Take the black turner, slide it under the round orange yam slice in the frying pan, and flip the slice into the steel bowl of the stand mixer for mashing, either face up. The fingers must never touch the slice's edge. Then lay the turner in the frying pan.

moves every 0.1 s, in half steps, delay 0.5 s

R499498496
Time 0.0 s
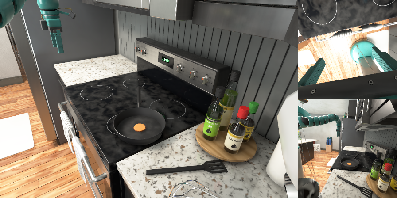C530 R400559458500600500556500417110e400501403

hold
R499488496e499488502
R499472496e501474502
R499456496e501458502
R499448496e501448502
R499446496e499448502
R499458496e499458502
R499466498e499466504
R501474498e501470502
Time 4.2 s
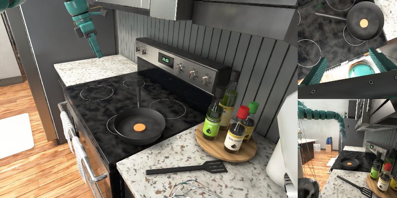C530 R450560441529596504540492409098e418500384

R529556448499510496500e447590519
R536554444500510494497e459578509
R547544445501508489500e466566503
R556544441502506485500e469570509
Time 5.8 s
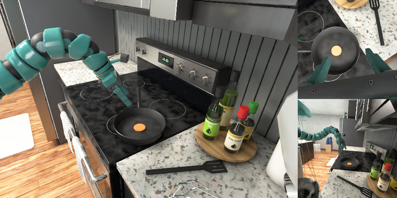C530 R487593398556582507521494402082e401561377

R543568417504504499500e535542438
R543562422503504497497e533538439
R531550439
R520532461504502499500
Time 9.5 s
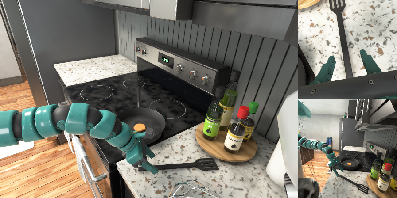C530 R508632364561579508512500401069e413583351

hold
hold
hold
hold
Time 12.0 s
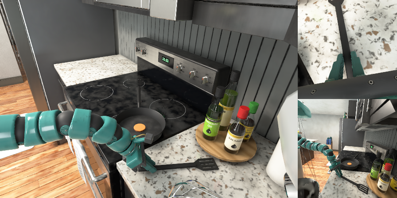C530 R509640365561579507512500401017e415586349

R484498496
R472488495
R463472494501500502500e467488522
R461452494
R465430493499500502500
R465420500497498505500
R462422506499498504500
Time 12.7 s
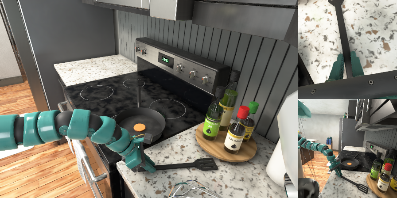C530 R508639364562578507512500401017e412586350

R450436520499498504500
R434454533497498505500
R423468542498498507500
R416478548500498506500e431476544
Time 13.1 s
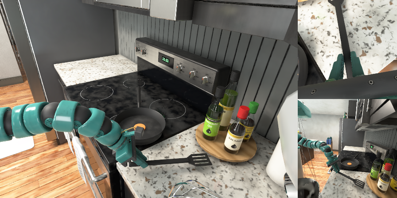C530 R501630363560579508512500401017e406582355

R413484551500498506500e427476543
R412484549498498507500
R413484551498498507500
R413486551498498507500
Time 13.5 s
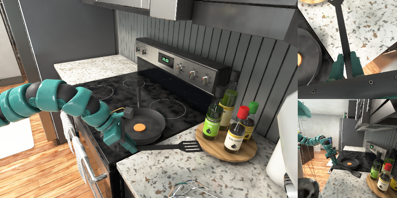C530 R490616368557582508514500401017e399575363

R413484551500498506500
R413484551500496506500
R413484551498496507500
R414486549498498509500
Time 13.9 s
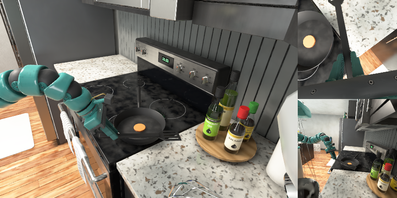C530 R472612378553584509516500401017e384570371

R418490548498498509500
R424496546499498511500
R433502542497498513500
R445506534497498513500
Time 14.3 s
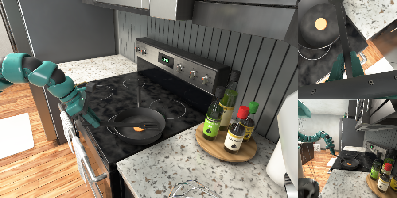C530 R451608391549587509518500402017e366566378

R463506523499498511500e494502508
R477506513500498508500
R489502505
R496500499
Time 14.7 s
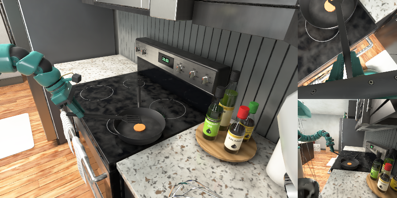C530 R434607402542590508519500402017e356564382

hold
hold
R504500501500500506500
R511500503498500515500
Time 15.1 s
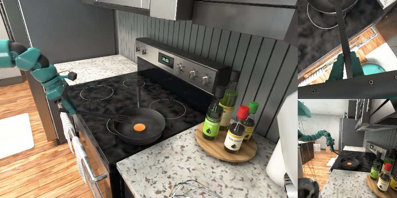C530 R428608406536593507521500402017e355564383

R522498504496500522500
R528494505495500526500
R530488504495500526500
R525490501497500519500
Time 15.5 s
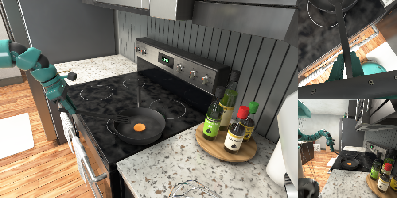C530 R427608407535593508521500402017e355564383

R523506502501500502500e524482497
R523528502504500486500
R525536501507500479500
R530536502505500480500
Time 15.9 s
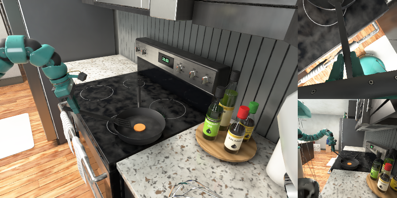C530 R431608408521598504521500402017e369561387

R535534505505500482500
R537528504504500484500e507542488
R535522505503500487500
R530518504503500489500
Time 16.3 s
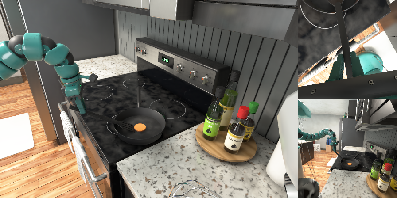C530 R437611409519598504521500402017e375560386

R524514504
R518510499503500495500
R512506497501498496500
R507502494
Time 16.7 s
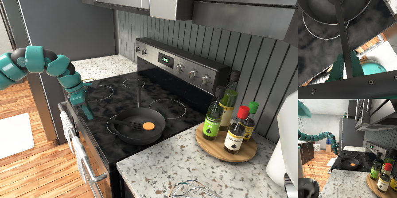C530 R445618411530595506521500402017e377568383

R507496494
R507496494500498500500
hold
R503498495501498498500
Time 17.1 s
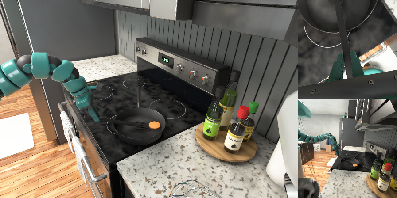C530 R450621412535594508521500402017e379570382

hold
R503500495501498496500
hold
hold
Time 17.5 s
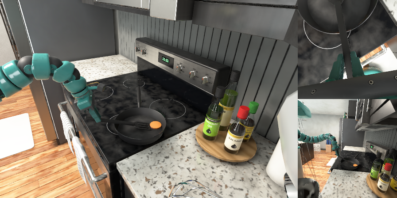C530 R450621411534594508522500403017e380570382

R503500495501498496500
R503500495503498495500
R503500495503498495500
hold
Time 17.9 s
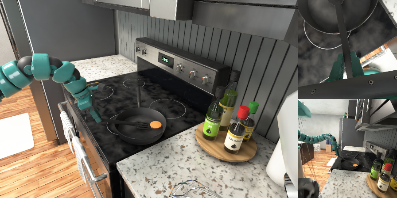C530 R451621411535593508524500403017e379570382

R501502496501498496500
R503502495500498494500
R503502495502498493500
hold
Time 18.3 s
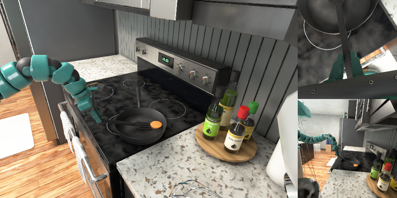C530 R451621410537593510525500403017e378571381

R501502496501498496500
R503502495501498496500
R503502497
R505500496501498496500
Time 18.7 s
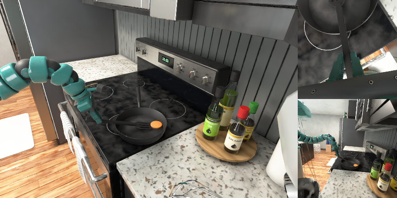C530 R452621410539591510526500403017e377572380

R507500494503496495500
R507502494502496493500
R507502494502496493500
R509502495504496493500
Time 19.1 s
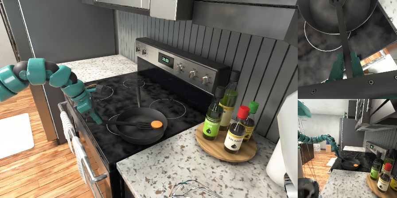C530 R452622409541591511527500404017e376573380

R510502493504496491500
R509504493502496491500
R507506496502498493500
R508506500504500493500
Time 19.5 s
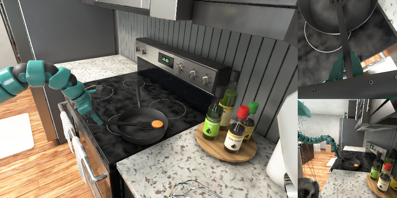C530 R453623409543589513529500404017e375574379

R511506501504500493500
R511504501502500493500
R510502499
R508500500
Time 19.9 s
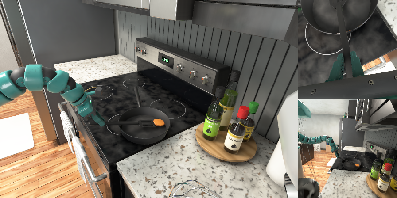C530 R455623408548586516532500405017e374576377

R508496500499500504500
R506492500498500509500
R506492500497500511500
R504496499495500512500
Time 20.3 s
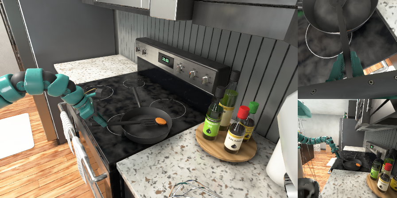C530 R457625409551584518532500405017e373578376

R504496499498500507500
R503498497
hold
R501500496500500500500
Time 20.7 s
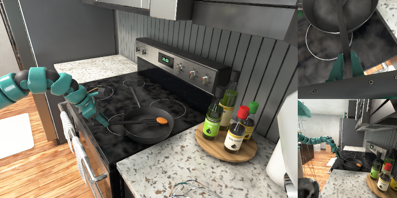C530 R459624409548586517532500405017e378576377

hold
hold
R501500496501500498500
hold
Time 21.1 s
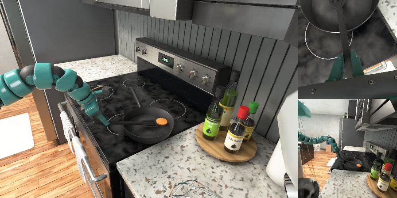C530 R459623410544589515533500405017e381575378

R503500495501500498500
R503500497501498496500
R503500497
R503500497501500496500
R503500497503500495500
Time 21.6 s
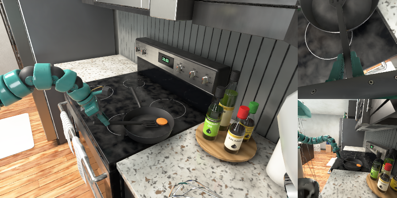C530 R459623409544588516533500406017e381575378

R503502497503498495500
R505500496
R505500496501498496500
R505502496503498495500
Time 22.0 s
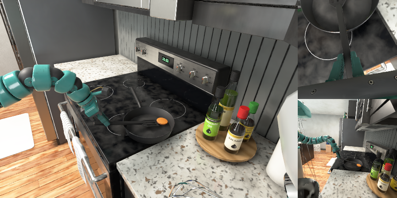C530 R460624409546588516534500406017e380576377

R505502496503498495500
R505502496503498495500
R507502496501498496500
R507502496501498496500
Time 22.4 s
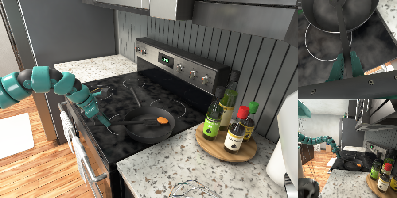C530 R461624409548586518535500406017e379577376

R509502495503496495500
R509502495504496493500
R509502495504498493500
R508504498502498493500
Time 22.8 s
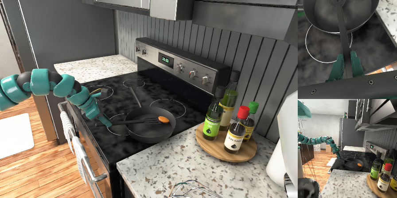C530 R462624409550584520536500407017e379578375

R511504501
R511502503503500495500
R511500503
R508500500
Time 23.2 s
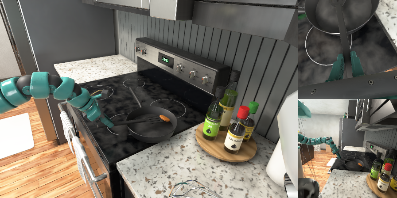C530 R464625408553582522538500408017e378579374

R504498499
hold
hold
hold
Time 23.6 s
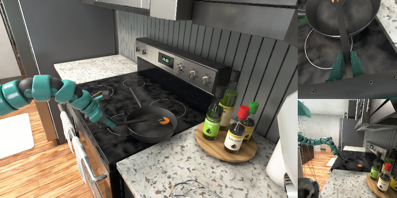C530 R466626409556580523539500408017e379581373

R498494486499496502500
R497490476497492505500
R497484466494488510500
R493484460493484512500e521480494
R494482458492482515500
R496482457492484515500
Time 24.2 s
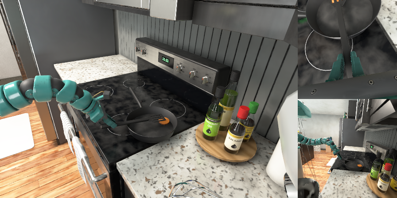C530 R467626409556580524539500408017e380581373

R500484465493486510500
R499490473496490507500
R498494484497494505500
hold
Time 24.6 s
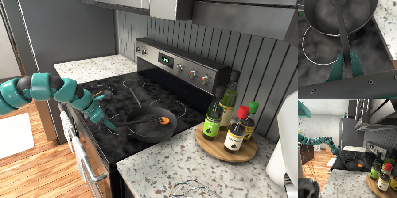C530 R466623402547584526548500412017e384577371

hold
hold
R502498501497500505500
R505496503494500510500
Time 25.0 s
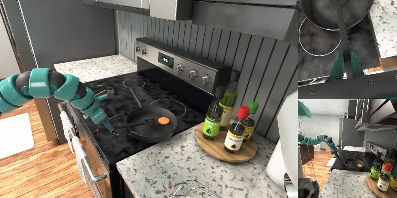C530 R466620396538589526556500417017e388575370

R509498504494500510500
R512502505
R510506506
R509508504
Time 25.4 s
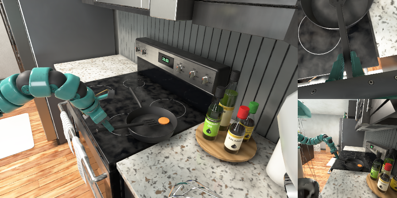C530 R466620396537589525557500418017e390575370

R509508502501500498500
R507508502501500498500
R506506500
R504504499502498499500
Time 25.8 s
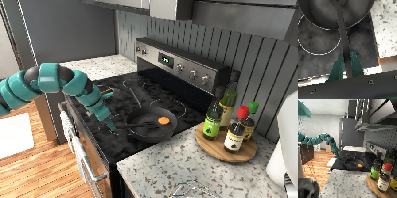C530 R468620398532592522557500418017e395573371

R503502497
R503502497501498498500
R503502497
R503502497501498498500
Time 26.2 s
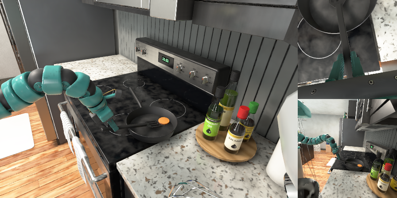C530 R470622399534591523557500418017e395574370

R503500495501498498500
R503500495503498497500
R503500497503498497500
R503500497
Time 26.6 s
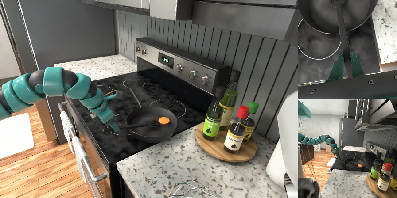C530 R471622398534591524558500418017e396575370

R503500497501498498500
R503500497503498495500
R503500497503498495500
R503500495503498497500
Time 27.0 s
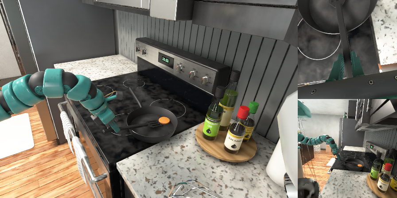C530 R471623398535590526559500419017e396575369

R505500496
R503500497503498497500
R503500497
R503502497501498498500
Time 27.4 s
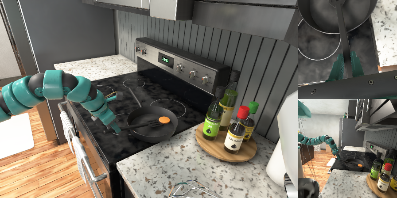C530 R472623398536589527560500420017e396576368

R503500497503498495500
R503502497503498495500
R503502497503498497500
R505500496503498497500
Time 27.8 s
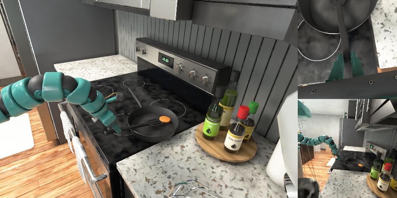C530 R473623397537588529561500421017e396577367

R506500498503498497500
R505500496501498498500
R505500496503498497500
R505500496503498495500
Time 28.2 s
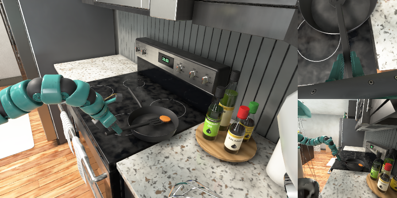C530 R473624397538587530562500422017e395577366

R508502498503496495500
R510502497503496495500
R510502497505496496500
R507502496505496496500
